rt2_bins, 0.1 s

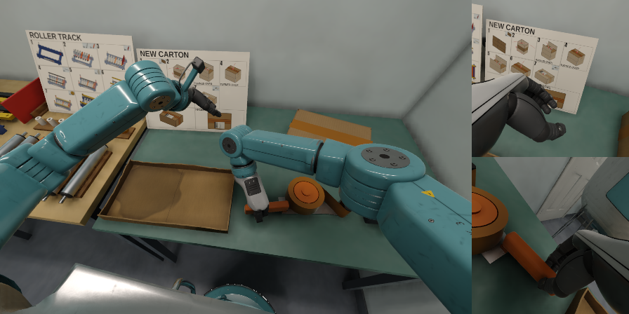R 386 0 40, 7 -8 -99, -88 -47 -3, 17, tips 12 29 124, 19 62 125, 4 60 125. L 573 171 223, 30 -61 -73, -76 -62 21, 30, tips 15 -24 125, 21 -69 125, 4 -69 125. Base. Head 12 52. Camera 150 16 573, 60 13 -79, 21 -98 0

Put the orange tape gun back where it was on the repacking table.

0 128 128 128 128 128 128 249 127 117 133 128 136 131 128 130 130 128 128 128 128 128 128 177 128 128 128 128 128 128 128 128 128 128 128 128 128 128
